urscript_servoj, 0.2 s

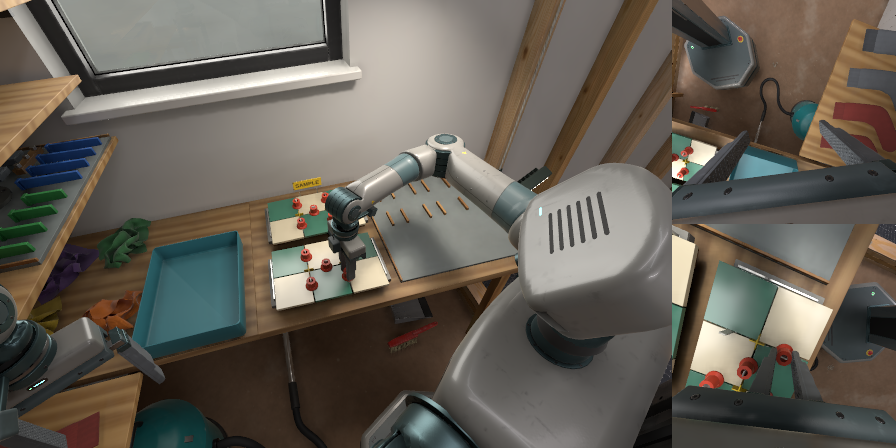R joints 86 26 -89 116 -93 91 -166, 508 -62 75, 0 0 -100, -97 24 0, 26. L joints -4 120 16 112 121 -88 27, 435 479 315, 0 0 -100, 0 100 0, 128. Torso joints 609. Base. Camera 88 289 817, 56 -43 -70, -65 -75 -6
servoj([1.5072, 0.4566, -1.5466, 2.0191, -1.6282, 1.5926, -2.9039]) # right
rq_move(202) # right
servoj([-0.0780, 2.0913, 0.2763, 1.9623, 2.1163, -1.5303, 0.4720]) # left
rq_move(0) # left
set_torso([0.609])
set_base([0.000, 0.000, 0.0000])

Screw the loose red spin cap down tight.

servoj([1.4949, 0.4561, -1.5341, 2.0199, -1.6369, 1.6032, -2.4123]) # right
rq_move(208) # right
